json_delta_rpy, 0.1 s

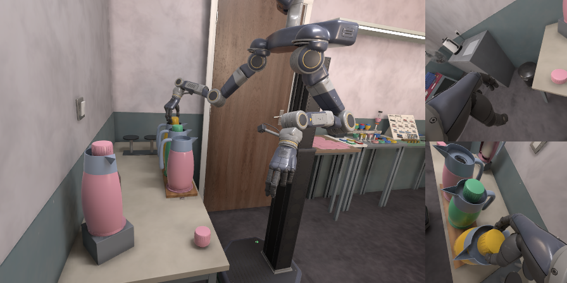R 500 -469 325, -11 -9 -99, 74 66 -14, 53, tips 15 11 124, 24 78 125, 7 79 126, -10 43 56, -22 42 51. L 270 416 290, -1 0 -100, -67 -74 0, 67, tips 15 -6 124, 24 -87 125, 7 -87 125, -10 -41 65, -22 -39 59. Base. Camera 668 1004 635, -28 -92 -29, -96 27 8

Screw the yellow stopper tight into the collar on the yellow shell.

{"right": {"position": {"x": 1.0, "y": 1.1, "z": -0.7}, "grip": 0.39, "thumb": {"thumb_x": 0.6, "thumb_y": -1.0, "thumb_z": 0.0}, "middle": {"middle_x": -0.8, "middle_y": 1.1, "middle_z": -0.8}}}
